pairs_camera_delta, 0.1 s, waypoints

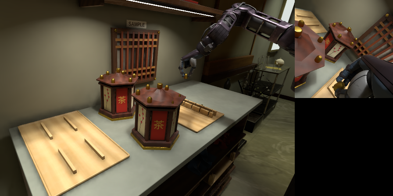R 175 -106 778, -6 92 38, -84 -25 47, 11, tips 12 27 104, 21 50 106, 5 51 105, -8 36 47, -18 35 42. Base. Camera 446, 6 -93 -37

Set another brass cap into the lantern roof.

position x=-20 y=+18 z=-47 grip=-11 thumb thumb_x=+1 thumb_y=+11 thumb_z=-4 index index_x=-2 index_y=-7 index_z=-2 middle middle_x=+0 middle_y=-5 middle_z=-2 ring ring_x=+0 ring_y=+0 ring_z=+0 little little_x=+1 little_y=-1 little_z=+1 | base forward=+0 left=+0 turn_left=+0.0
